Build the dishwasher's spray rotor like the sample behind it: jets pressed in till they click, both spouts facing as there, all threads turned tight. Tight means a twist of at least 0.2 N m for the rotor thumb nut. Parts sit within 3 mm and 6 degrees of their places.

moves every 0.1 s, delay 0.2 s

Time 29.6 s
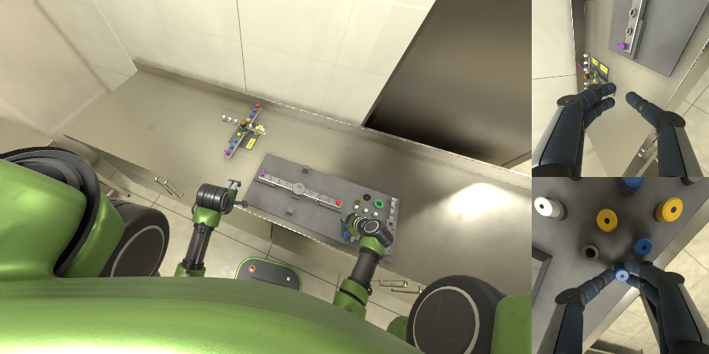C562 R592725301502600493528493404012t500485644i512514646m488514646e547653219 L470682337519564574484577438013t500516645i512486646m488486646e441647224

R494479504t500507498
R487479510500499500500
R474483521500497500500
R462486531500496500500
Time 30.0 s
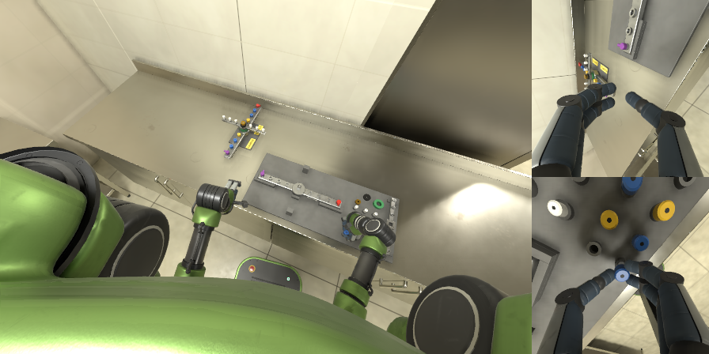C562 R591721302502600494528493404012t500485644i512514646m488514646e546653218 L470682337519564574484577438013t500516645i512486646m488486646e441647224

R450488541500495500500
R441489548500495500500
R435489552500494500500t500508497i500493498m500493498
R432488555500494501500
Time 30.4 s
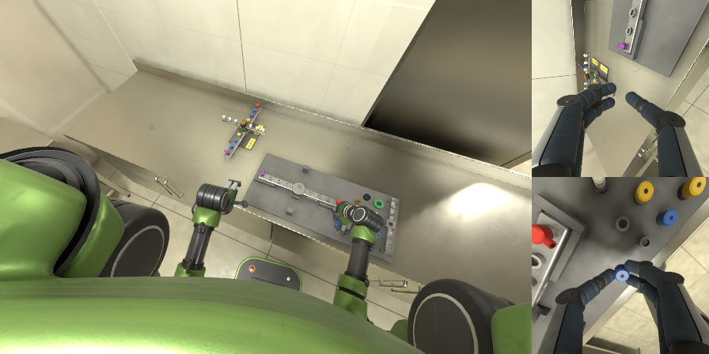C562 R579716312503600493532493405012t500485645i512514646m488514646e551654219 L470682337519564574484577438013t500516645i512486646m488486646e441647224

R432488555501494501500
R432488555501494501500i500494498
R432490555501494501500t500507497
R431492555500494501500m500494498
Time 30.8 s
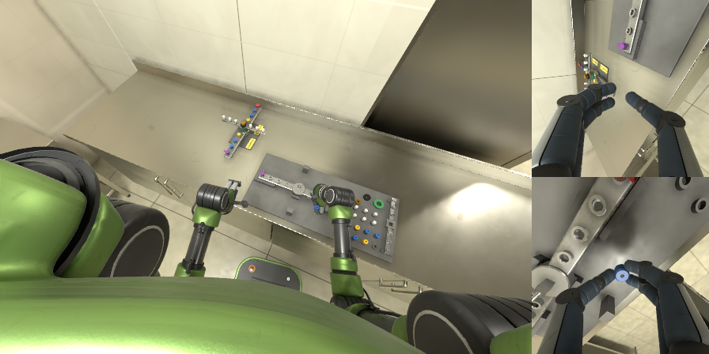C562 R557712330503600493538492408012t500485645i512514646m488514646e557655230 L470682337519564574484577438013t500516645i512486646m488486646e441647224

R431495555500494501500
R432497555500494501500i500495498
R436498552501494501500
R441499547501494501500
